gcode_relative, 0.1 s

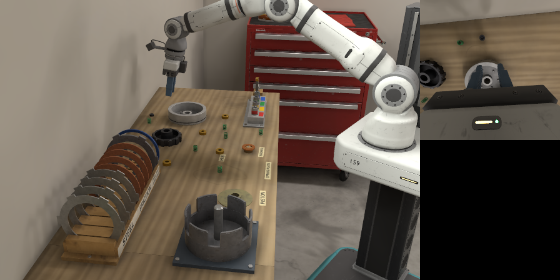R 255 -705 93, 8 -12 -99, -85 -53 0, 31. Base. Camera 1360 407 666, -69 -58 -44, -64 76 0

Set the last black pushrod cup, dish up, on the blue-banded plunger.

G91 G1 X13.8 Y-12.8 Z-10.2 A-0.3 B0.0 C0.0 S31.2
